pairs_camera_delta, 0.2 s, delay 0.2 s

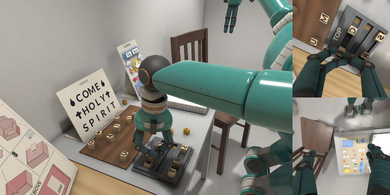R 391 -326 954, 4 88 47, -47 44 -77, 126, tips 0 -75 146, 12 74 147, -12 74 147. L 15 148 553, -2 86 52, 100 4 -3, 0, tips 0 13 146, 12 -16 148, -12 9 131. Base. Camera 1223, -4 -88 -47

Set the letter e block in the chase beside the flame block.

R: position x=+0 y=+0 z=+0 | L: position x=+1 y=+14 z=+7 rotation rx=+0.0 ry=+0.0 rz=+0.1 thumb thumb_x=+0 thumb_y=-8 thumb_z=-3 index index_x=+0 index_y=+6 index_z=-2 middle middle_x=+0 middle_y=+2 middle_z=-1 | base forward=+0 left=+0 turn_left=+0.0
